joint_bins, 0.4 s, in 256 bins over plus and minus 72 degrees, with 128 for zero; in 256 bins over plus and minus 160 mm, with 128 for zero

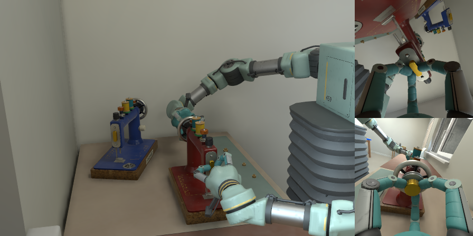R joints 81 46 -119 58 -13 101 129, 538 -210 167, -5 100 0, 97 5 -24, 26, tips 0 -24 131, 17 10 131, -15 13 132. L joints 40 43 -48 86 -52 66 -19, 511 96 147, 7 -100 0, 100 7 0, 10, tips 0 17 132, 6 -9 128, -6 -9 129. Torso joints 349. Base. Camera 711 1112 600, -10 -95 -29, -99 11 -3

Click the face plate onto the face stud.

127 128 128 124 125 133 126 20 128 128 128 128 128 128 128 128 128 127 130 129 127 129 131 126 0 128 128 128 128 128 128 128 128 128 128 128 128 128
